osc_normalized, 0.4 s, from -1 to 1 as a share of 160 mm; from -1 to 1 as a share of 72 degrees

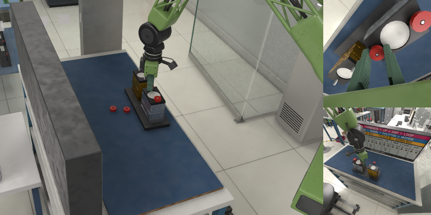R 817 -14 131, 0 0 -100, -49 87 0, 26. Base. Camera 181 993 973, 39 -68 -62, -83 -56 9

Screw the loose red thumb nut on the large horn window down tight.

[0.000, 0.000, 0.000, 0.000, 0.000, -0.245, 0.22, 0.000, 0.000, 0.000]
